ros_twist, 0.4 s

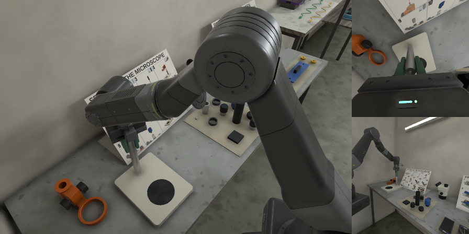R 621 -108 955, 0 0 -100, -66 -75 0, 25. Base. Camera 313 274 1564, 25 -65 -72, -94 -33 -3

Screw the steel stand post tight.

twist: {linear: {x: 0.000, y: 0.000, z: 0.000}, angular: {x: -0.01, y: -0.01, z: -2.22}}
gripper: {position: 0.000}
cmd_vel: {linear: {x: 0.000, y: 0.000}, angular: {z: 0.000}}
